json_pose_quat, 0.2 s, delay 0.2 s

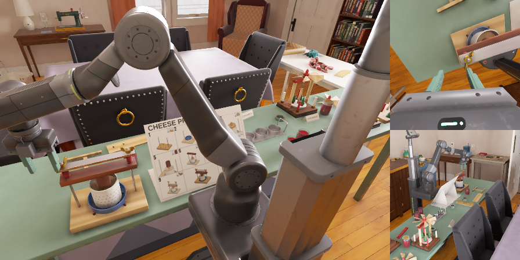R 296 529 252, 1 0 -100, -28 -96 0, 56. Base. Camera -339 343 731, 75 -35 -56, -42 -91 1
{"arm": {"position": [0.296, 0.529, 0.252], "rotation": [0.001, 0.990, -0.142, 0.003], "gripper": 0.056}, "base": [0.000, 0.000, 0.000]}

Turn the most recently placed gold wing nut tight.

{"arm": {"position": [0.331, 0.534, 0.251], "rotation": [0.000, 1.000, -0.008, 0.000]}}
